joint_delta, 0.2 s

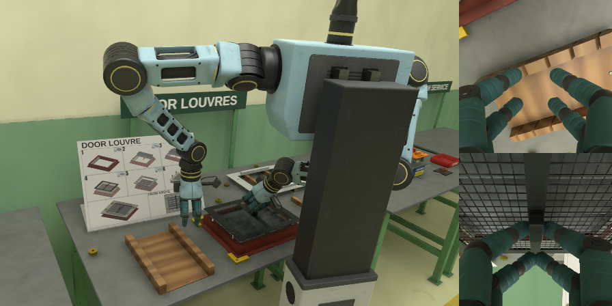R joints -26 -5 -52 96 -43 -54 -52, 258 96 86, 52 21 -83, -36 93 1, 9, tips 19 -11 131, 19 13 131, -19 6 128, -19 -6 128. L joints 55 94 -124 134 31 -44 62, 161 332 115, 0 -3 -100, -100 4 0, 28, tips 19 22 131, 19 -22 131, -19 -22 131, -19 22 132. Torso joints 893. Base. Camera -759 504 685, 90 -27 -35, -26 -96 9

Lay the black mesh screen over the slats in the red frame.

R505498503478494510511491t500510496i500484493m500493497r500507496 L500500500500500500500499t500500500i500500500m500500500r500500500 B500500500
